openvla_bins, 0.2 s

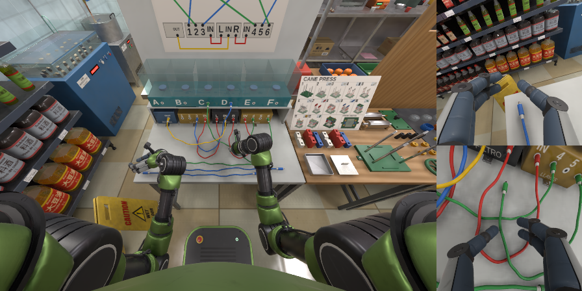R 118 -2 779, 13 -9 99, 92 -37 -15, 31, tips 0 -27 146, 12 21 147, -12 22 147. L -364 79 649, -94 20 28, 14 -53 84, 26, tips 0 22 146, 12 -21 147, -12 -21 147. Base. Head 0 55. Camera 1503, 0 -57 -82

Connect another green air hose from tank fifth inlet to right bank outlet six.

131 117 129 145 126 127 54 128 128 128 128 128 128 128 128 128 128 128 128 128 128 128 52 128 128 128 128 128 128 128 128 128 128 128 128 128 128
